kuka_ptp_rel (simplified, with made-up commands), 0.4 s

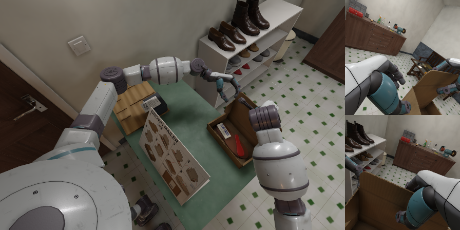R joints 94 27 -57 102 37 -88 67, 827 0 1022, 8 20 -98, 99 -11 6, 21, tips 22 36 153, 31 78 154, 6 78 154. L joints 100 52 -78 81 138 -40 3, 844 162 997, -23 -84 -49, -96 27 0, 46, tips 21 -25 153, 30 -93 155, 6 -91 155. Torso joints 421. Base. Camera 306 -97 1735, 26 44 -86, 79 -61 -7

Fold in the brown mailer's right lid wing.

R: PTP_REL {A1 -1.31, A2 5.45, A3 2.30, A4 2.67, A5 3.11, A6 2.41, A7 -1.34}
R: GRIP(45.8)
R: SET_thumb({thumb_x 0.0, thumb_y -8.1, thumb_z -0.2})
R: SET_index({index_x -0.9, index_y 8.1, index_z 0.0})
R: SET_middle({middle_x 0.0, middle_y 8.4, middle_z -0.1})
L: PTP_REL {A1 15.73, A2 1.91, A3 -15.05, A4 9.33, A5 -24.41, A6 7.95, A7 23.80}
L: GRIP(75.0)
L: SET_thumb({thumb_x -0.2, thumb_y 11.0, thumb_z -0.1})
L: SET_index({index_x 0.0, index_y -9.9, index_z 0.0})
L: SET_middle({middle_x 0.2, middle_y -9.8, middle_z 0.1})
SET_torso({t1 -1.0})
